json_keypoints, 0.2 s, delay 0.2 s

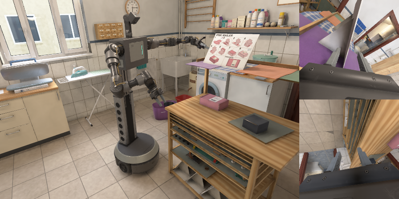R 529 -218 1005, 53 11 -84, 4 99 16, 50. L 646 473 1363, 83 -51 -20, -36 -79 50, 54. Base. Camera 1207 -1343 1609, -53 75 -40, 83 56 -6
{"right": {"points": [465.8, -230.8, 1106.4, 527.9, -252.2, 1000.0, 530.8, -182.9, 1010.9]}, "left": {"points": [546.2, 534.4, 1387.4, 632.8, 443.7, 1381.8, 659.7, 501.7, 1345.0]}, "base": [0.0, 0.0, 0.000]}

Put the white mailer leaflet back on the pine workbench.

{"right": {"points": [465.9, -231.0, 1106.3, 528.0, -252.4, 999.9, 530.9, -183.1, 1010.8]}, "left": {"points": [586.3, 513.9, 1378.2, 673.6, 425.6, 1370.5, 698.0, 477.1, 1337.7]}}
